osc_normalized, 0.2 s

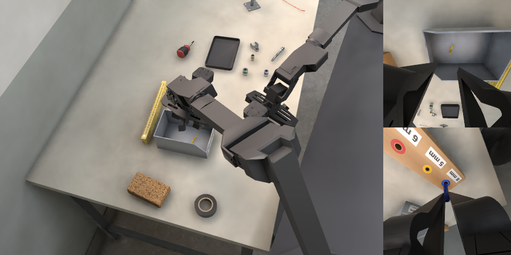R 307 118 72, 14 36 -92, -93 36 0, 7. L 490 174 104, -1 -16 -99, 99 -12 1, 34. Camera 188 636 938, 30 -45 -84, -90 -43 -10

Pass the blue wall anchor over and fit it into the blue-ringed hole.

[0.000, 0.001, -0.011, 0.000, 0.000, 0.000, 0.95, 0.000, 0.000, 0.000, 0.002, 0.003, -0.001, -0.04]
